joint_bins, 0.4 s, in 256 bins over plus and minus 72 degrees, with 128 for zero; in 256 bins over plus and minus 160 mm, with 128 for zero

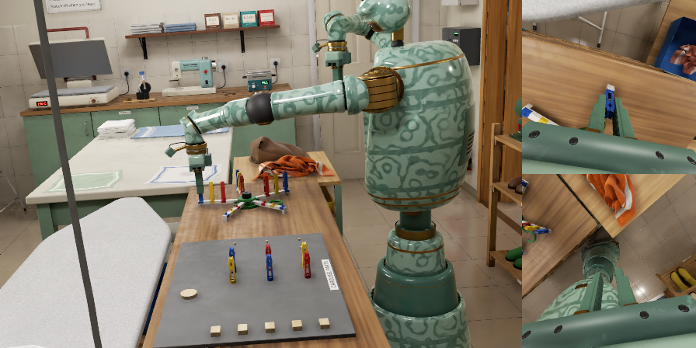R joints 132 45 -91 130 -92 113 -132, 299 -159 328, 0 0 -100, 0 -100 0, 21. L joints 91 21 -105 41 126 -91 -105, 628 266 60, 0 1 -100, 48 -88 -1, 12. Torso joints 368. Base. Camera -371 1798 598, 44 -86 -27, -90 -44 -7

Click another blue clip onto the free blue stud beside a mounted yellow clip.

128 128 128 127 128 128 128 49 125 126 131 123 125 129 114 1 128 128 128 128
